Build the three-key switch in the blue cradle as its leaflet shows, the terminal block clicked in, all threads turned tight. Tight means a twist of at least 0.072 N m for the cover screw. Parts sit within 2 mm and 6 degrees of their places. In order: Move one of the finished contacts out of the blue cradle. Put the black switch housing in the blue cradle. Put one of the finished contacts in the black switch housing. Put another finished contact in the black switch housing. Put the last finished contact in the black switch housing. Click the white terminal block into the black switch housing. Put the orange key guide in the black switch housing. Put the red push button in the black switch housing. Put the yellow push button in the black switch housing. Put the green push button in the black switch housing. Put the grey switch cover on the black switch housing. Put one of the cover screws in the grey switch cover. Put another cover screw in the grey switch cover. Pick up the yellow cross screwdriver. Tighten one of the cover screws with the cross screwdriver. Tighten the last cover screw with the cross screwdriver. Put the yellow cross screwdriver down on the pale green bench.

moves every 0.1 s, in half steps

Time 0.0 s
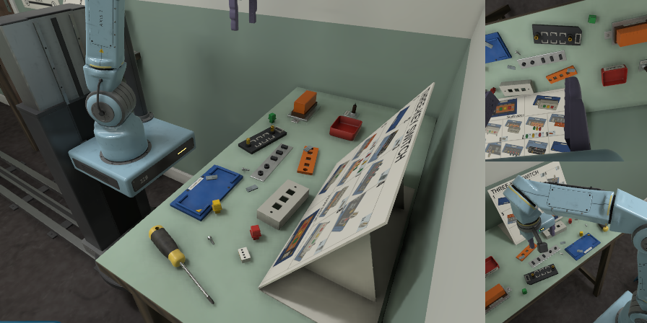C538 R504551463500600500553500584072e423506462

hold
R500516500
R500544500
R499572496500502500500
R495592488500504500468
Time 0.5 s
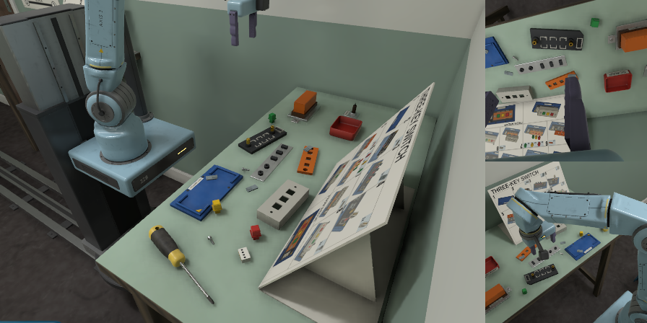C538 R504562462500600500554500584070e423506462

R487594471500510500500
R481586450500516500500
R475574431500522500500
R470568419500526500500
R467560416500528500500
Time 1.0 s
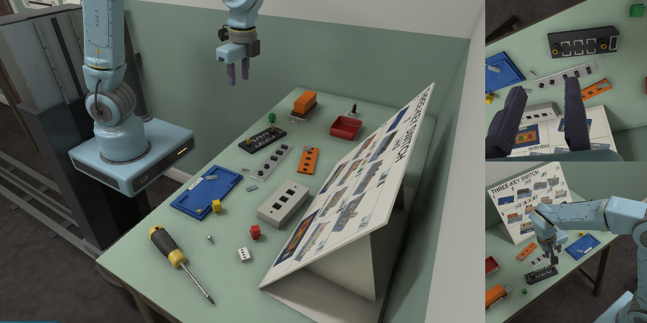C538 R497584446500600501569500572040e422506459

R466556412500530500500
R466554412497530500500
R466554412497530500500
R464554411500530500500
R466554409500530500500
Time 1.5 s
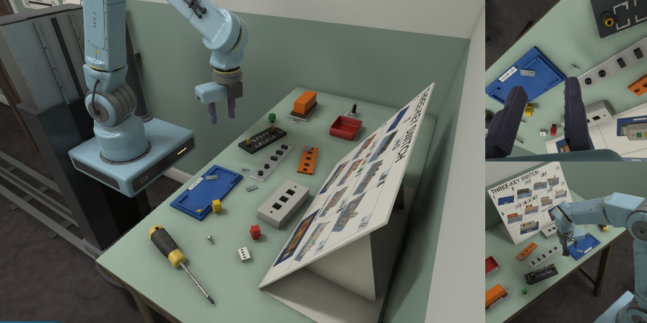C538 R488599422500600501587499550040e424507453

R467554414499528501500
R468560415499528501500
R473562432500524500500
R481566452500518500500
R489560473
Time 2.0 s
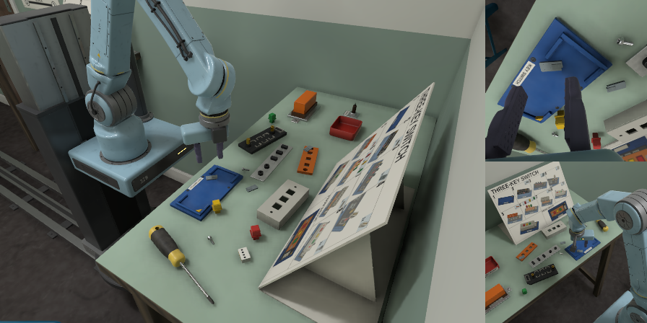C538 R481616403500600500595500531040e433512443

R496550490
R499532499
R500512500500502500500
R500502500
hold
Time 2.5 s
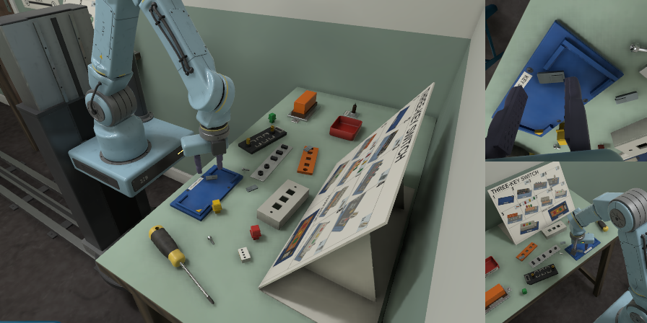C538 R481622403500600500596500530040e437514440

hold
R500502497499508499500
R502508493499522499500
R502512493500522500500
R502512493500512500500
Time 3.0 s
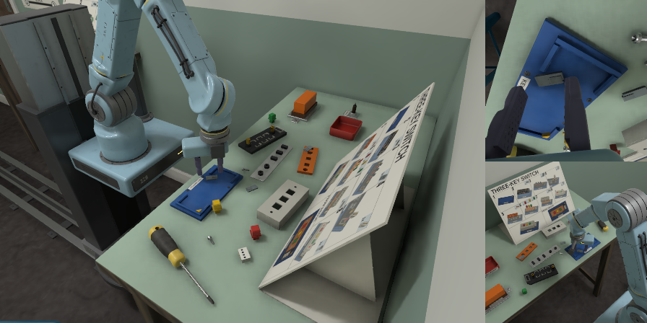C538 R482624402500600500598500518040e439515440

R500514494
R500516497
R500514500
R499510501
R499506501
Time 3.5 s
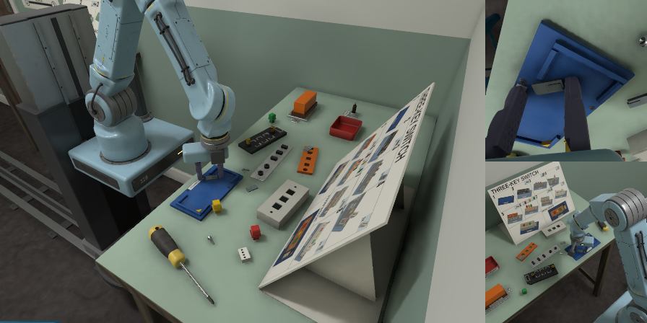C538 R481627401500600500599500517040e441516438

hold
hold
R500500500500500500486
hold
hold
hold
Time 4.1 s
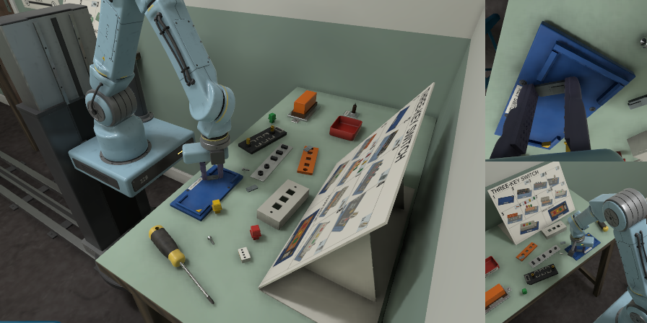C538 R481627401500600500599500517029e441516438

R500500500501500501496
hold
hold
R499496499
R499482499
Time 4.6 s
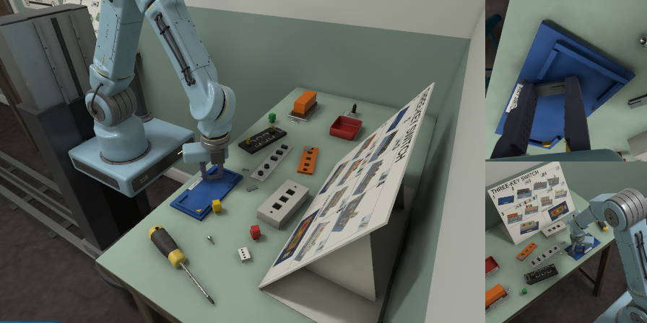C538 R481626401500600500599500517028e441516438

R501470501499502499500
R508474515499518499500
R513486529499534501500
R518496540499550501500
R521500546500558500500
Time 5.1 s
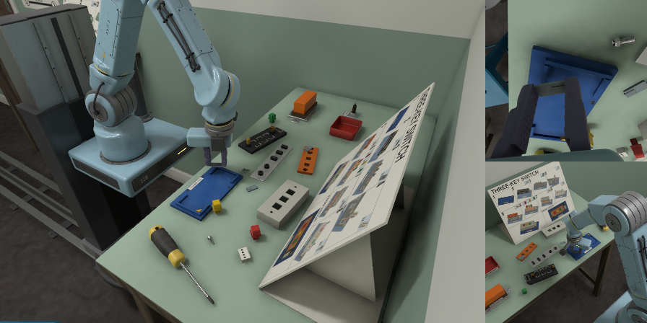C538 R484622406500600499600500493028e440514444

R522504548500558500500
R519508545500556500500
R517514536500546500500
R511518527500534500500
R506524516500518500500
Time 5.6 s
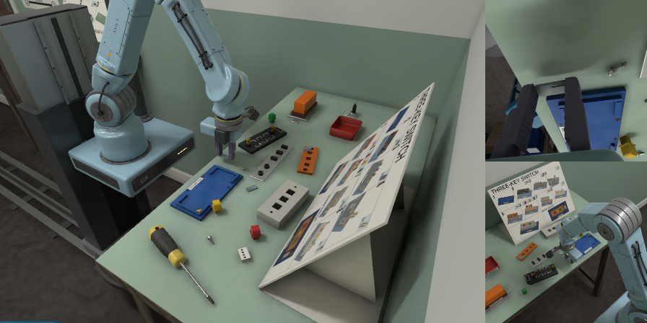C538 R489625418499600499585500448028e444515452

R503526506500508500500
R501516501
hold
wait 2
R500502500
R500504500
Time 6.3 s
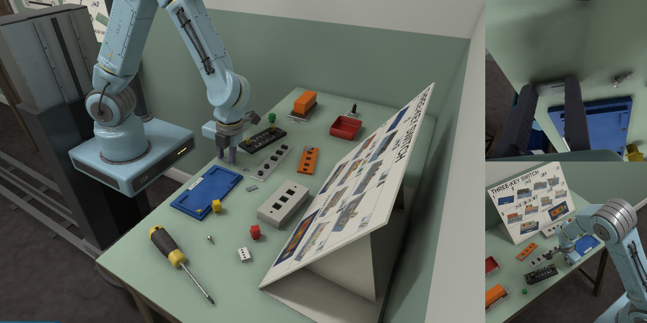C538 R489628418499600499584500446028e447516452

R501508501
R501508501499502499500
R500506500
R500500500500500500500
hold
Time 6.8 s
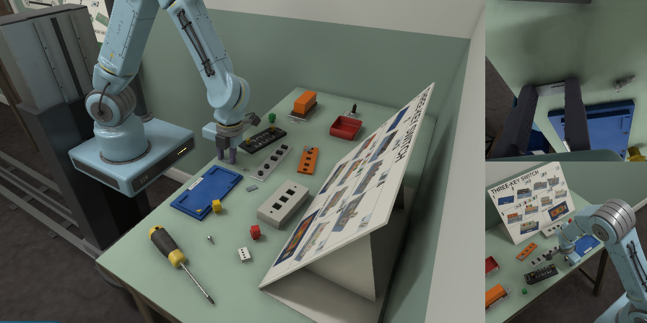C538 R489629418499600499584500446028e448517452

hold
hold
hold
hold
R500500500500500500510
R500500500500500500506
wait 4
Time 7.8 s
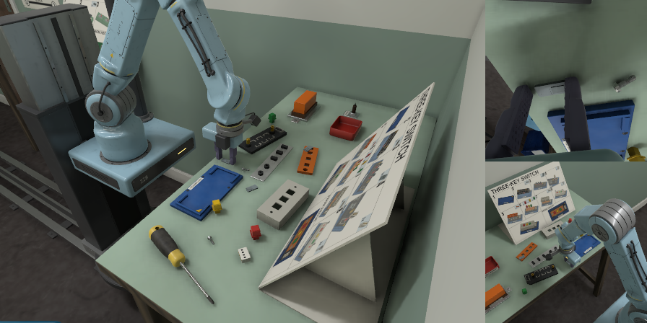C538 R489629418499600499584500446034e448517452

R501496499
R501482499
R503468500
R516464512500504500500
R534466526500510500534
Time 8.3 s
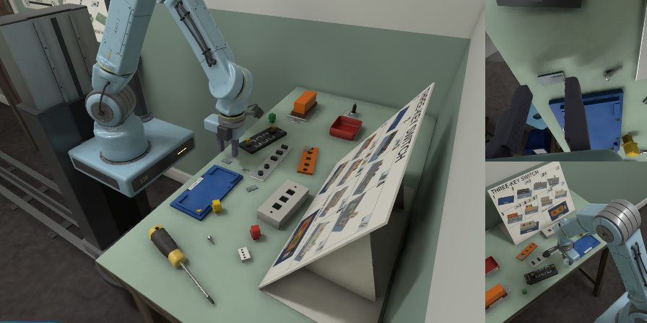C538 R492623420499600499583500444034e445515453

R555476542500514500500
R570486553501518499500
R578496559501520499500
R578500559500520500500
R567502550500516500500
